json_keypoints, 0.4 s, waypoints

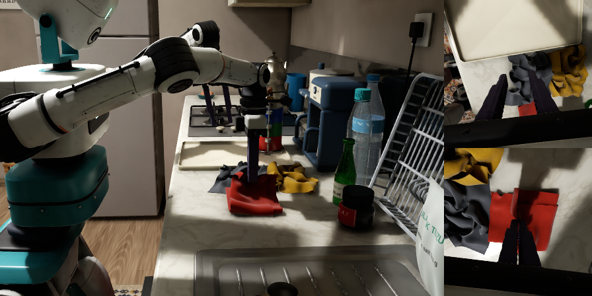R 520 4 72, 0 -5 -100, 1 -100 5, 4. L 451 224 171, 18 1 -98, 98 0 18, 39. Base. Camera 389 -973 446, 5 96 -29, 100 -5 0
{"right": {"points": [520.0, 9.5, 191.4, 520.3, 15.8, 71.0, 520.5, -7.8, 72.1]}, "left": {"points": [429.8, 223.5, 289.0, 480.3, 224.3, 176.1, 421.8, 224.1, 165.6]}, "base": [0.0, 0.0, 0.000]}

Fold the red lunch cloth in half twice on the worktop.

{"right": {"points": [517.5, 32.0, 172.7, 517.9, 32.8, 52.3, 518.0, 12.8, 53.8]}, "left": {"points": [431.8, 223.7, 289.1, 480.8, 224.3, 175.6, 422.2, 224.0, 165.9]}, "base": [0.0, -0.1, 0.000]}
